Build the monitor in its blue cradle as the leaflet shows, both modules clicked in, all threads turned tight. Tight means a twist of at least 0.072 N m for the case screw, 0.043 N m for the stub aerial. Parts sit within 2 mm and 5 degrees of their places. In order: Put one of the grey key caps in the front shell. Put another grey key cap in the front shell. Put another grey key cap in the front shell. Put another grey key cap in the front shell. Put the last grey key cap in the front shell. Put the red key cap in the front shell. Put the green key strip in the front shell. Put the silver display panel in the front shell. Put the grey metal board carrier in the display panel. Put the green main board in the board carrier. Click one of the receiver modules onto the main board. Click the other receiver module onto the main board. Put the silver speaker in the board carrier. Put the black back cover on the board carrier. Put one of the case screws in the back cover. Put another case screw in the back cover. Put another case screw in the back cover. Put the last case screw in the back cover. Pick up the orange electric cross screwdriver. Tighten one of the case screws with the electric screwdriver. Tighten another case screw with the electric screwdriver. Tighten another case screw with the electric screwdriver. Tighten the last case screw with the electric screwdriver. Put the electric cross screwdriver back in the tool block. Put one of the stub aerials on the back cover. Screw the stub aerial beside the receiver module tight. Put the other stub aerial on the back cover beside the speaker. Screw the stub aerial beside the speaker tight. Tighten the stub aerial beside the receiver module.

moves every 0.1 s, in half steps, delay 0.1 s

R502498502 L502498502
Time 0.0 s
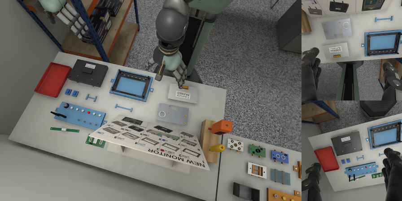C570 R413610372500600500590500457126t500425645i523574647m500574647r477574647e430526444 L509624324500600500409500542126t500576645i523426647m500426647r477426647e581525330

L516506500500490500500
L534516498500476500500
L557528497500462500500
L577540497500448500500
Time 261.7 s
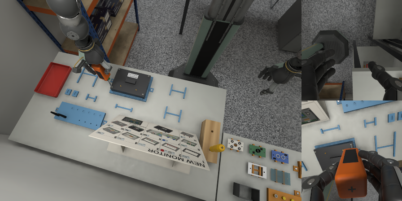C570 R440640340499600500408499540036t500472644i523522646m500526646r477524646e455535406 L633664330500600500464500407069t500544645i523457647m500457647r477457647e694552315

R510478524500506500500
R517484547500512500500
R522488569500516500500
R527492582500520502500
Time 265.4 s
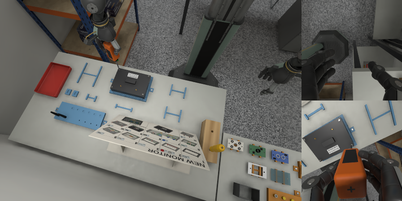C570 R449641368498600500422499562036t500472645i523522646m500526646r477524646e454542436 L633664330500600500464500407069t500544645i523457647m500457647r477457647e694552315

hold
hold
R501508504
hold
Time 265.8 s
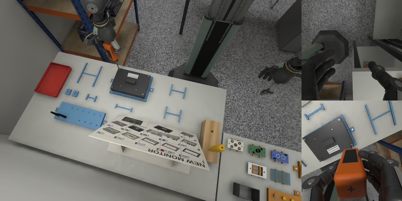C570 R449641368498600500422499562036t500472645i523522646m500526646r477524646e454542435 L633664330500600500464500407069t500544645i523457647m500457647r477457647e694552315

hold
hold
hold
hold
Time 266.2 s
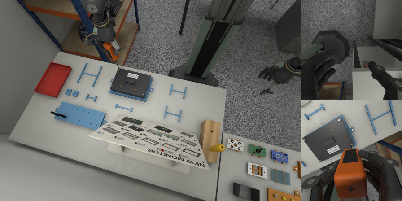C570 R449641368498600500422499562036t500472645i523522646m500526646r477524646e454542435 L633664330500600500464500407069t500544645i523457647m500457647r477457647e694552315

hold
R503508505
hold
hold
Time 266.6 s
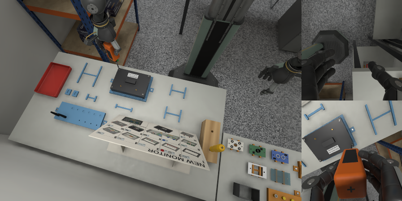C570 R449641368498600500422499562036t500472645i523522646m500526646r477524646e454542435 L634664330500600500464500407069t500544645i523457647m500457647r477457647e694552315

hold
hold
hold
hold
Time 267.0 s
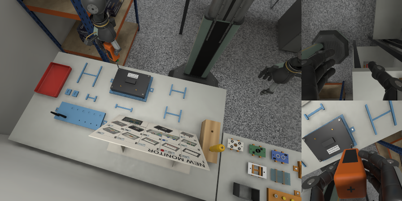C570 R449641368498600500422498562036t500472645i523522646m500526646r477524646e454542435 L633664330500600500464500407069t500544645i523457647m500457647r477457647e694552315

hold
hold
hold
R501506506
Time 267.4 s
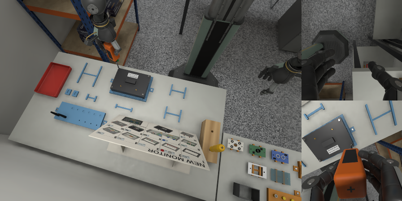C570 R449641368498600500421499562036t500472645i523522646m500525646r477524646e454542435 L633664330500600500464500407069t500544645i523457647m500457647r477457647e694552315

hold
hold
hold
hold
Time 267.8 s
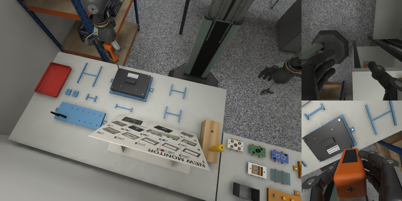C570 R449641368498600500421499561036t500472645i523522646m500526646r477524646e454542435 L633664330500600500464500407069t500544645i523457647m500457647r477457647e694552315

hold
hold
R501508506
hold
hold
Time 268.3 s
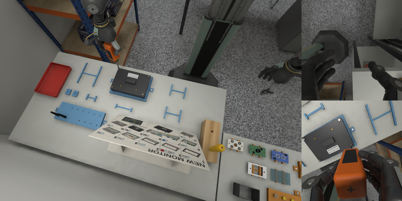C570 R449641368498600500421499561036t500472645i523522646m500525646r477524646e454542435 L634664330500600500464500407069t500544645i523457647m500457647r477457647e694552315

hold
hold
hold
hold
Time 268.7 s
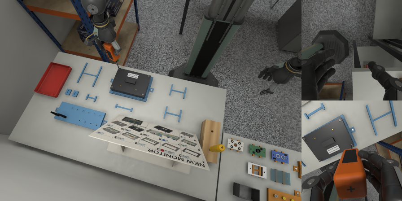C570 R449641367498600500420499560036t500472645i523521646m500526646r477524646e454542435 L633664330500600500464500407069t500544645i523457647m500457647r477457647e694552315

hold
hold
R502502508
R501498506
R501498506500500500500
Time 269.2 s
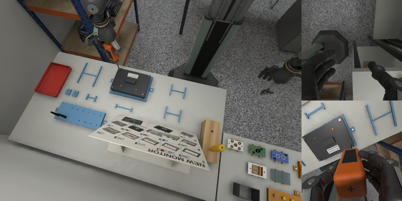C570 R449641368498600500420499560036t500472645i523521646m500525646r477524646e454542435 L633664330500600500464500407069t500544645i523457647m500457647r477457647e694552315

R501498506500494500500
R503496505500492500500
R503496503500494500500
R502490502
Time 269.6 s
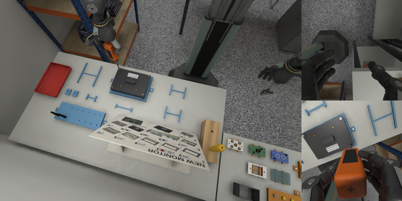C570 R449641368499600500417499555036t500472645i523522646m500526646r477524646e454542436 L633664330500600500464500407069t500544645i523457647m500457647r477457647e694552315

R502486502
hold
hold
hold
